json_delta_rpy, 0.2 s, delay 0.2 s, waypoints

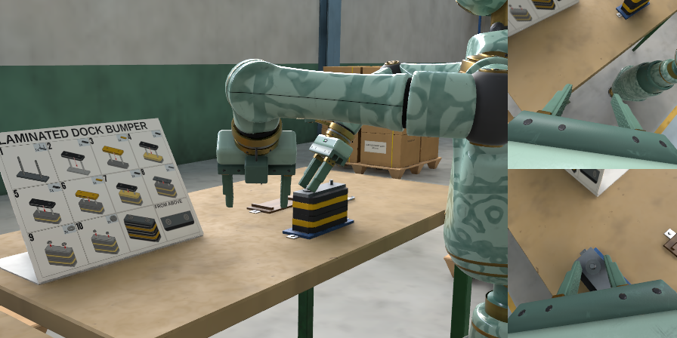R 466 0 116, 41 40 -82, 69 -72 -1, 42. L 373 495 193, 23 -52 -82, -91 -41 -1, 72. Base. Camera -14 1343 403, 41 -89 -17, -91 -42 0

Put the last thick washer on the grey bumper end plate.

{"right": {"position": {"x": 0.1, "y": -1.9, "z": 12.9}, "rotation": {"roll": -0.1, "pitch": 0.3, "yaw": -0.5}}, "left": {"position": {"x": -0.1, "y": -0.2, "z": 0.1}}, "base": {"forward": -0.1, "left": 0.6, "turn_left": 0.0}}
